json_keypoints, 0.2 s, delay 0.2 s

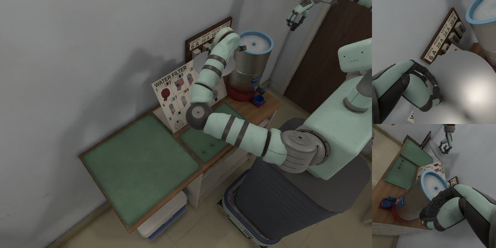R 430 -370 1222, 0 0 -100, 46 89 0, 25, tips 13 19 105, 18 57 106, 4 56 105. L 534 69 1185, 1 1 -100, -93 36 -1, 0, tips 15 -30 90, 17 -45 92, 6 -37 53. Base. Camera 31 680 1870, 41 -37 -83, -67 -75 0
{"right": {"points": [430.2, -370.2, 1341.6, 419.4, -389.7, 1221.5, 440.1, -349.8, 1221.6], "thumb": [12.9, 18.8, 104.6], "index": [17.7, 56.6, 105.7], "middle": [3.8, 56.2, 105.2]}, "left": {"points": [532.9, 68.3, 1305.0, 524.6, 72.6, 1185.0, 543.2, 65.5, 1185.1], "thumb": [14.6, -30.2, 90.1], "index": [16.6, -45.2, 92.0], "middle": [5.6, -37.4, 52.8]}, "base": [0.0, 0.0, 0.000]}

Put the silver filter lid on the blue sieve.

{"right": {"points": [430.1, -370.6, 1341.5, 422.8, -383.3, 1221.5, 436.6, -356.6, 1221.6], "thumb": [13.9, 30.8, 101.8], "index": [17.7, 49.8, 104.4], "middle": [3.7, 51.3, 103.7]}, "left": {"points": [524.0, -28.8, 1314.2, 519.2, -25.1, 1194.0, 536.7, -35.3, 1194.6], "thumb": [15.8, -41.1, 83.9], "index": [17.6, -34.6, 85.2], "middle": [5.5, -36.9, 53.4]}, "base": [0.0, -0.2, 0.000]}
